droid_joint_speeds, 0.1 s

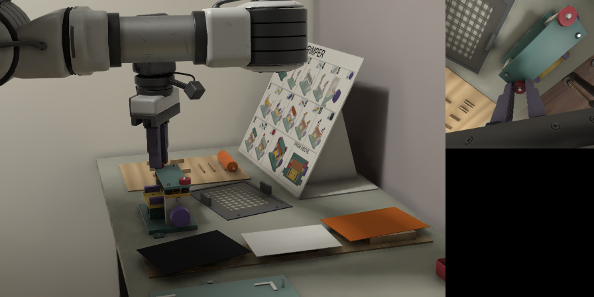R joints 7 90 -96 126 -93 86 145, 454 323 819, -1 0 -100, -42 -91 0, 19. Torso joints 597. Base. Camera 429 -958 1191, 10 96 -27, 99 -12 -3

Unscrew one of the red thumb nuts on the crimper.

[-0.01, 0.07, -0.04, -0.02, 0.05, -0.07, -2.20, 0.90, 0.000, 0.000, 0.000, 0.00]
